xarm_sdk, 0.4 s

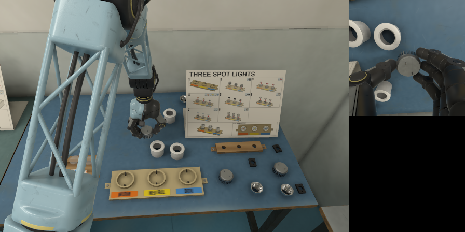R 659 -152 88, 1 0 -100, 17 99 0, 48, tips 0 -33 175, 30 26 177, 0 39 179, -30 26 177. Base. Camera -16 -194 873, 69 -7 -72, -8 -100 2
arm.set_servo_cartesian([658.5, -152.4, 87.7, -179.8, 0.5, 170.2])
arm.set_gripper_position(270)
arm.move_thumb(0.0, -33.1, 175.5)
arm.move_index(30.3, 26.0, 177.1)
arm.move_middle(0.0, 38.5, 179.1)
arm.move_ring(-30.3, 26.0, 177.1)
base.move(0.0, 0.0, 0.0)

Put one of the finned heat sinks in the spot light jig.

arm.set_servo_cartesian([567.3, -168.8, 104.7, -180.5, -0.4, 202.7])
arm.set_gripper_position(186)
arm.move_thumb(0.0, -24.0, 173.2)
arm.move_index(30.3, 25.7, 177.1)
arm.move_middle(0.0, 23.2, 176.3)
arm.move_ring(-30.3, 25.7, 177.1)
